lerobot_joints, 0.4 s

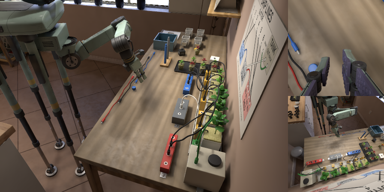R joints -25 111 74 114 85 109 -123, 642 -191 118, 36 23 -91, 57 -82 1, 21. Torso joints 585. Base. Camera 610 -1104 724, 4 78 -63, 100 -6 -1
{"j1.pos": -25.3, "j2.pos": 111.1, "j3.pos": 73.8, "j4.pos": 113.8, "j5.pos": 85.4, "j6.pos": 109.2, "j7.pos": -123.0, "grip.pos": 17, "t1.pos": 584.7, "forward.pos": 0.0, "left.pos": 0.0, "turn_left.pos": 0.0}

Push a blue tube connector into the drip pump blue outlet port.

{"j1.pos": -46.8, "j2.pos": 106.4, "j3.pos": 73.1, "j4.pos": 116.4, "j5.pos": 70.4, "j6.pos": 99.6, "j7.pos": -132.3, "grip.pos": 17, "t1.pos": 585.0, "forward.pos": 0.0, "left.pos": 0.2, "turn_left.pos": 0.0}
